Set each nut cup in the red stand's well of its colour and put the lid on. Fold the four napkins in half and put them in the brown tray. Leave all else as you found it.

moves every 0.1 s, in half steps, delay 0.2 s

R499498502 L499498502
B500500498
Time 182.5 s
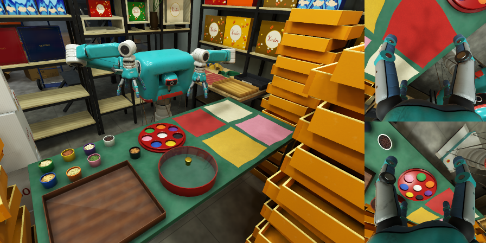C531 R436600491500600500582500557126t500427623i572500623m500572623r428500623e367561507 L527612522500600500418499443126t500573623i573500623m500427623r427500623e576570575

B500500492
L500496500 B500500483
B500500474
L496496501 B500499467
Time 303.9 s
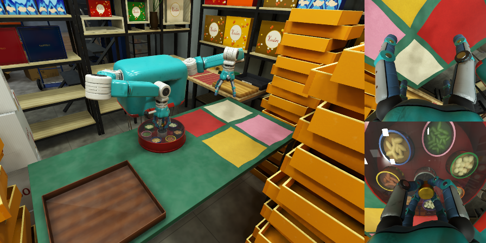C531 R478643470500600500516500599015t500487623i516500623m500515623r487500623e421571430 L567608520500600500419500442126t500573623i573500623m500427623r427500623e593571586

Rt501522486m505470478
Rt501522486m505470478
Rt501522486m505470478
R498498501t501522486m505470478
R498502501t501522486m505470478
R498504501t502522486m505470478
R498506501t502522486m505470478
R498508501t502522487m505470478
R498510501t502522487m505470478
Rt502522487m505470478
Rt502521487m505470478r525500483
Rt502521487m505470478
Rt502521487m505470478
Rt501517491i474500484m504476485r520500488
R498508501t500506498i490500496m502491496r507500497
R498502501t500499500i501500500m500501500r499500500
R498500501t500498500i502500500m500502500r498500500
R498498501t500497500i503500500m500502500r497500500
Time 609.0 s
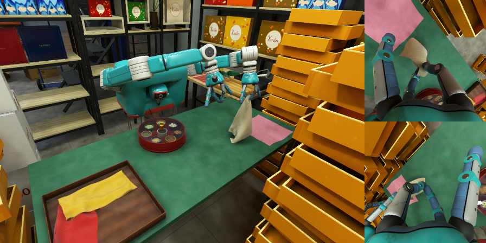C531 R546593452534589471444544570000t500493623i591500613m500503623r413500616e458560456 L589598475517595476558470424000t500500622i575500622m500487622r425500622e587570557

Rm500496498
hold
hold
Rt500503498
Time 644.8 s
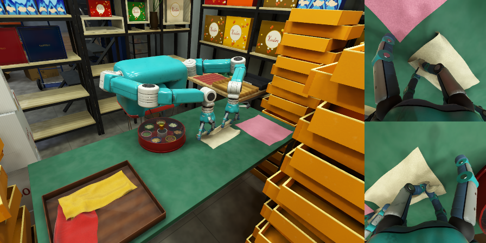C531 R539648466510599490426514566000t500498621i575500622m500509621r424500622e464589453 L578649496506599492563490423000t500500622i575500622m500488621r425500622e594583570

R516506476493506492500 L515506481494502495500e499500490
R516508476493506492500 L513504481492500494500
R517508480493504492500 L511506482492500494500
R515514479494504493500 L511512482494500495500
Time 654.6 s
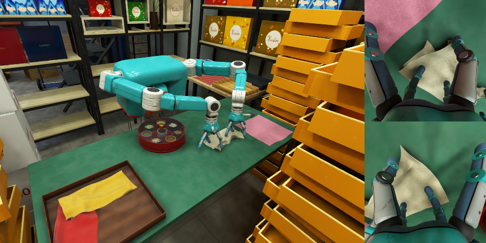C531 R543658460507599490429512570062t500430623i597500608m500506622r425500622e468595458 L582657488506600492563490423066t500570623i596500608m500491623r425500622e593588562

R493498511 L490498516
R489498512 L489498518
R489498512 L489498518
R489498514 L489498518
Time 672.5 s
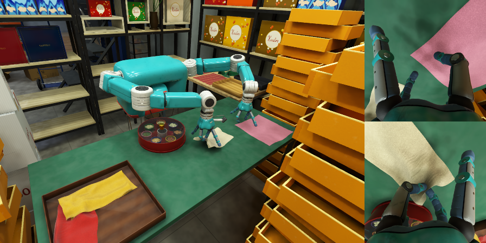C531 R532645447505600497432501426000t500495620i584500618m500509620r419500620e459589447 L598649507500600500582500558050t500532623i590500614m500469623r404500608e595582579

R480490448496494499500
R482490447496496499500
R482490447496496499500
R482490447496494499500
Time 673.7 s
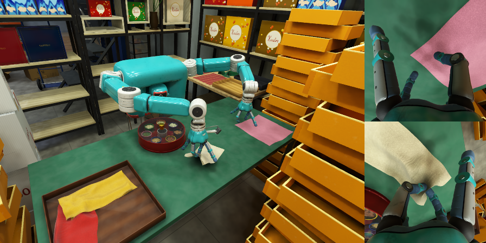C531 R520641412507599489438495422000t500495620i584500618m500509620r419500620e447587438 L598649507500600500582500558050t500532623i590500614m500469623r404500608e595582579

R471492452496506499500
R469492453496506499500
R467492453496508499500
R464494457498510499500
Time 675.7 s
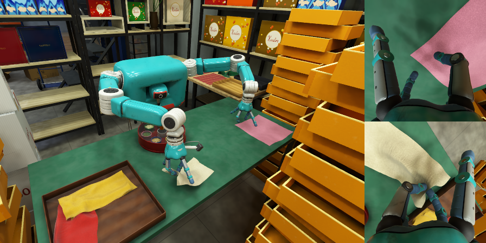C531 R497638384507598482422494437000t500496620i584500618m500509620r419500620e431586430 L598649507500600500582500558050t500532623i590500614m500469623r404500608e595582579

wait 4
R493496496
R482496489
R468496478498502501500
R461494474
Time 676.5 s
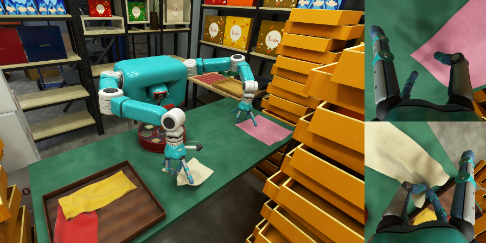C531 R496638384507598482422494437000t500496620i584500618m500509620r418500620e431586430 L598649507500600500582500558050t500532623i590500614m500469623r404500608e595582579

R457494469499502502500
R455496468497502503500
R452496466496504501500
R452496466
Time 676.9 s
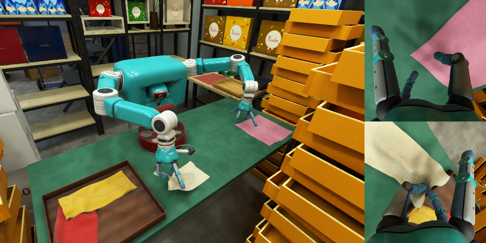C531 R488638377505598481421492439000t500496620i584500618m500509620r418500620e426586429 L598649507500600500582500558050t500532623i590500614m500469623r404500608e595582579

R452496466498502501500
R452498466497502503500
R453498468497502503500
R453500468497500503500
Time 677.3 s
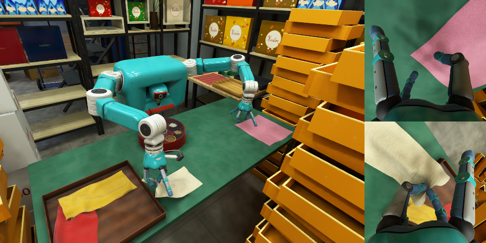C531 R478638370504598479420490440000t500496620i584500618m500509620r418500619e420586428 L598649507500600500582500558050t500532623i590500614m500469623r404500608e595582579

R451502469496500501500
R452504471494500502500
R452504471
R452504471497498503500
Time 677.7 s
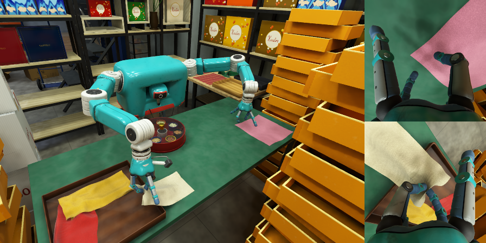C531 R467639363502597476420487441000t500496620i584500618m500509620r418500619e415586427 L598649507500600500582500558050t500532623i590500614m500469623r404500608e595582579

R451502469497500503500
R451504469494500502500
R452506471494500502500
R452506471
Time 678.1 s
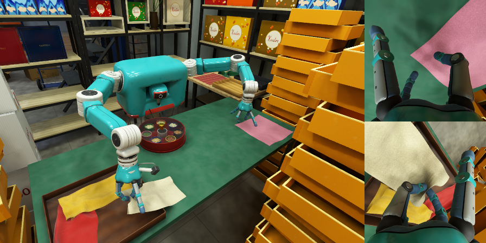C531 R457640356500596473421484441000t500496620i584500618m500509620r418500619e411587426 L598649507500600500582500558050t500532623i590500614m500469623r404500608e595582579

R452506473497498503500
R452508473495498504500
R450510471
R452512471496500501500
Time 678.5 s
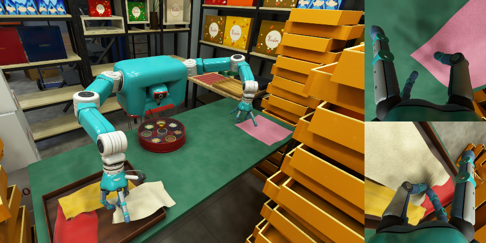C531 R447642350499595470422481441000t500496620i584500618m500509620r418500619e407589426 L598649507500600500582500558050t500532623i590500614m500469623r404500608e595582579

R454512472494498502500
R452512473495498504500
R452512473
R456514473497500503500
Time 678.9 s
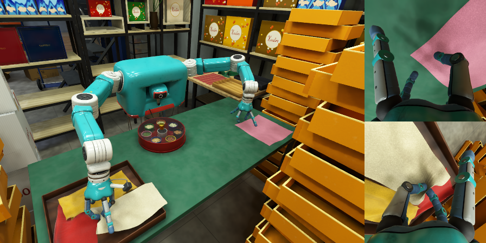C531 R436645343498594467423478441000t500496620i584500618m500509620r417500619e405591426 L598649507500600500582500558050t500532623i590500614m500469623r404500608e595582579

R461512476
R467508481
R477502486498500501500
R485500492
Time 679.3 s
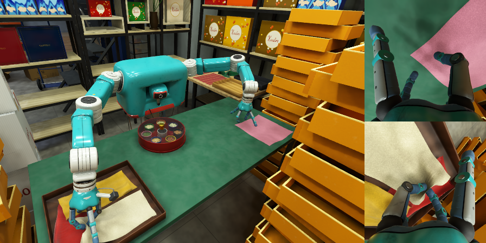C531 R427649338496594466423476441000t500496620i584500618m500509620r417500619e409594426 L598649507500600500582500558050t500532623i590500614m500469623r404500608e595582579

hold
hold
hold
hold
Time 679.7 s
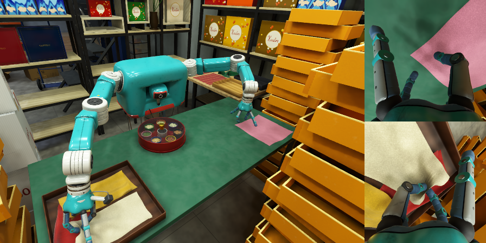C531 R424650336496594466423475441000t500496620i584500618m500509620r417500619e414596426 L598649507500600500582500558050t500532623i590500614m500469623r404500608e595582579

hold
Rt500495500m500500499
Rt500486503m500509501
Rm500515506
Rm500515506
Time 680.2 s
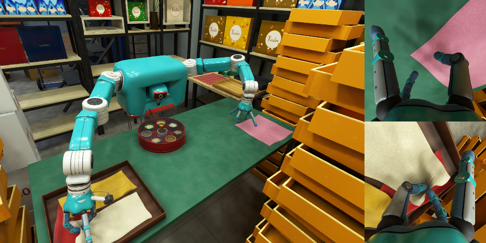C531 R424650336496594466423475441001t500495620i584500618m500509620r417500619e414596426 L598649507500600500582500558050t500532623i590500614m500469623r404500608e595582579

Rm500516505
Rm500516503
Rm500515502
Rm500514501
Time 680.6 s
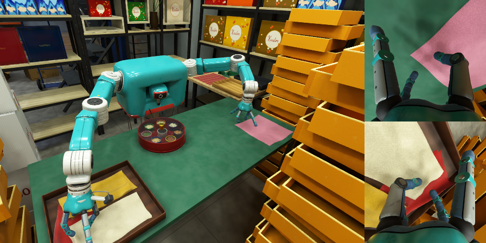C531 R424650336496594466423475441029t500482623i584500618m500524626r417500619e414596426 L598649507500600500582500558050t500532623i590500614m500469623r404500608e595582579

Rm500513499
Rm500512499
Rm500512498
Rm500512498
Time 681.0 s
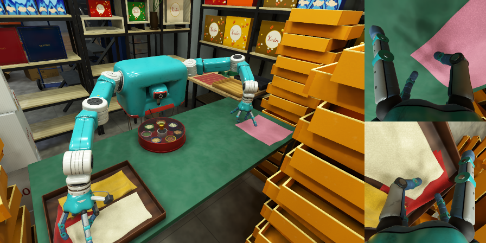C531 R424650336496594466423475441046t500482623i584500618m500542628r417500619e414596426 L598649507500600500582500558050t500532623i590500614m500469623r404500608e595582579

Rm500512497
Rm500511497
R499490502t500487500i512500490m500498498r487500490
R499474504502502499500m500492499
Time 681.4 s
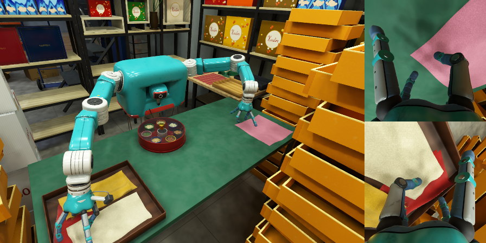C531 R424650336496594466423475441060t500482623i584500618m500556625r417500619e414596426 L598649507500600500582500558050t500532623i590500614m500469623r404500608e595582579

R502454512504504499500i510500492m500490499r489500491 L498498501
R507436523503506497500t500496500m500489500 L499500502
R514434540505508496500m500488500 L499502502
R530448558509510495500m500488500 L499502502
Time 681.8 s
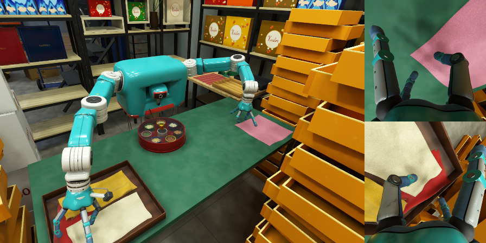C531 R425645337496594467422476442069t500470623i595500610m500552623r406500611e412593426 L598649507500600500582500558050t500532623i590500614m500469623r404500608e595582579

R547464567511512495500m500488500 L500504500
R554474569511512495500t500502500m500497500 L500504500
R555478571511512495500t500512496i498500502m500485496r500500499 L498504501498500501500
R555476573510514493500t500499500i499500500m500495500r498500498 L499506502
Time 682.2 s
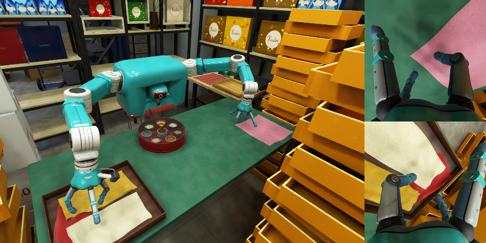C531 R431634348496596472417481447057t500468623i597500608m500539623r406500611e399585426 L598650507499600500582500558050t500532623i590500614m500469623r404500608e595582579

R555478571510514493500t500506498i499500501m500486497r499500499 L501506502
R555480571511514495500t500494502i501500499m500502502r497500497 L498504501
R557480571511514495500t500495501i503500497m500503501 L498504501
R559482570511512495500i502500498 L499506502499500502500
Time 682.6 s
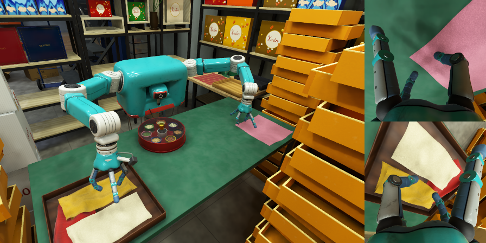C531 R443630363498598479412489454042t500473622i594500610m500529622r407500612e395581427 L598652507499600499582501558050t500532623i590500614m500469623r404500608e595583579

R559488570509512495500i502500498 L499506502
R561494569508514498500 L500504500
R562498567506516498500i503500497 L500504500
R564500566506516498500 L498506501
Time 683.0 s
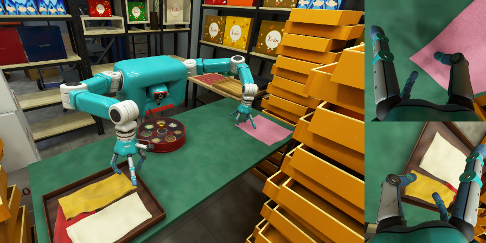C531 R457627378500599486407495462049t500468623i594500610m500531623r408500612e398580427 L598654507498600499582502558050t500532623i590500614m500469623r404500608e595584579

R562502567506514500500e536492502 L499506502
R561502565506514500500e542492502 L499504502
R563500564506516498500e546502501 L499504502
R564500566506516498500e545502503 L498504501
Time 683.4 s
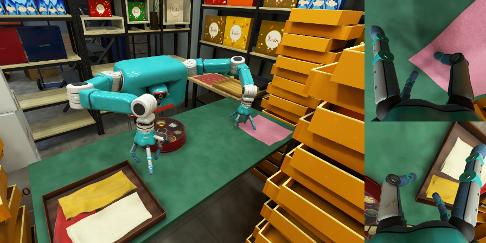C531 R470627392499600490404497473050t500468623i594500610m500532623r408500612e405579427 L598656507498600499582502558050t500532623i590500614m500469623r404500608e595585578

R562500567506514498500 L498504501
R562500567504514499500 L500502500
R564500568504514499500 L501502502
R564500566506514498500
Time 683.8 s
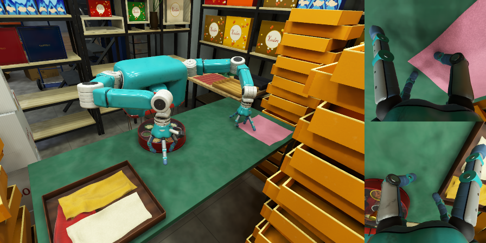C531 R484628406499600494401499484050t500468623i594500610m500532623r408500612e415578428 L597657507498600499582502558050t500532623i590500614m500469623r404500608e595585578

R558500560506514498500 L499502502
R549500550504512499500 L498502501
R537498539504508499500 L498502501
R525498526502506499500 Lt500501500
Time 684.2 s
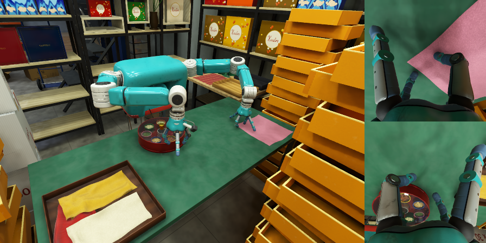C531 R498629420500600498400500495050t500468623i594500610m500532623r408500612e427579430 L598658507498600499582502558049t500531623i590500614m500469623r404500608e595585578

R513498515
hold
Lt500501501
hold
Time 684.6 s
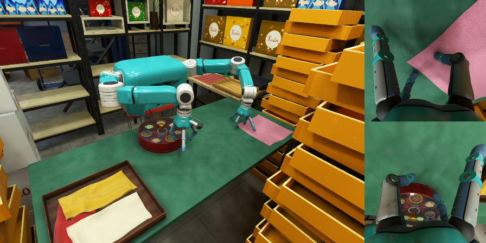C531 R504629426500600500400500500050t500468623i594500610m500532623r408500612e432579432 L598658507499600499582502558049t500531623i590500614m500469623r404500608e595585578

hold
L501504502503500497500t500493500i506500495m500507500
L501504504504500493500t500489500m500511500
L501502504503500495500t500491500m500508500
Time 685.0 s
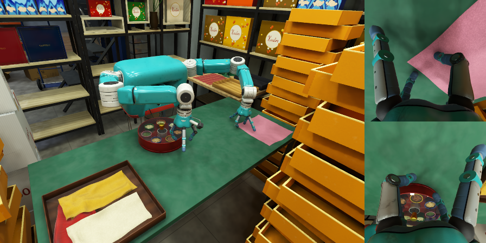C531 R504629426500600500400500499050t500468623i594500610m500532623r408500612e432579432 L598658507499600499582501558049t500531623i590500614m500469623r404500608e595585578

L506504507t500493498i502500498m500511497r502500502
L509504510t500485492i498500501m500526488r504500504
L509504510t500477487i495500504m500537478r505500504
L506498507t500479487i495500504m500530479r505500504
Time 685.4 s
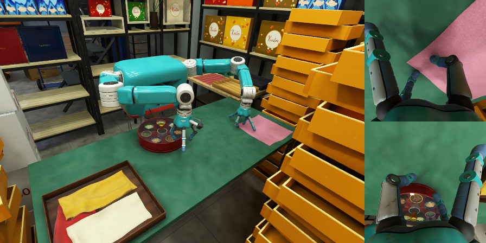C531 R504629426500600500400500499050t500468623i594500610m500532623r408500612e432579432 L598658507502600501582498558030t500520622i595500610m500477622r404500609e595585577

L506496507t500488494i496500503m500516491r505500504
Lt500507505i507500494m500493507r496500497
L503498503t500499501i506500495m500503501r501500500
Lt500494498i502500498m500506499r503500502
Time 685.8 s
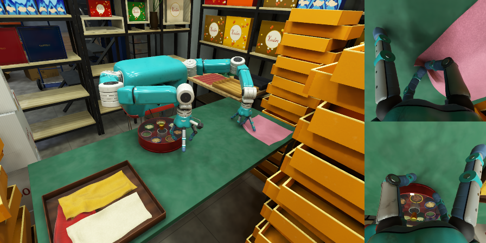C531 R504629426500600500400500499050t500468623i594500610m500532623r408500612e432579432 L600658509502600501582498558000t500508618i587500616m500496615r410500614e595585578

Lt500507504i504500497m500488506r496500496
Lt500513505i505500496m500482507
Lt500513504i506500495m500482506
Lt500511503m500490503
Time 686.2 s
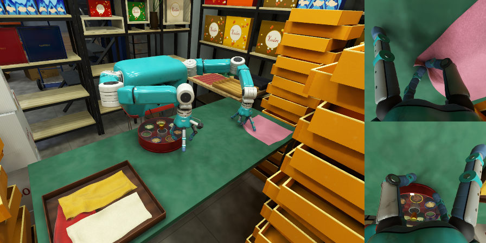C531 R504629426500600500400500499050t500468623i594500610m500532623r408500612e432579432 L600658509502600501582498558006t500511620i590500614m500491620r408500612e595585578

Lt500508501i503500497m500493502
L500498500t500507501m500493502
hold
L498498501i502500498
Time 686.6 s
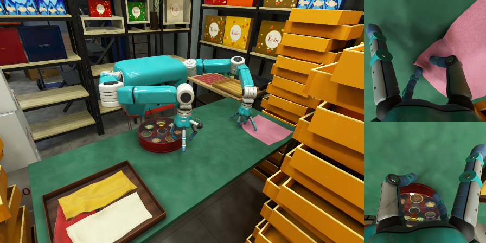C531 R504629426500600500400500499050t500468623i594500610m500532623r408500612e432579432 L600658509502600501582498558025t500521622i593500612m500483622r404500608e595585578

Lt500500501m500494503
Lt500499501i502500498
Lt500498501i502500498
L499502502499500502500t500497500
L499504502
L499504502499500502500t500497499i504500497
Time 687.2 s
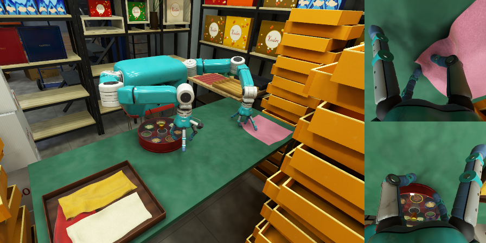C531 R504629426500600500400500499050t500468623i594500610m500532623r408500612e432579432 L600658509502600501582498558030t500523624i590500614m500480623r404500608e595585578

Lt500496499
L499506502m500496501
Lt500496499i503500497
L501506502i503500497
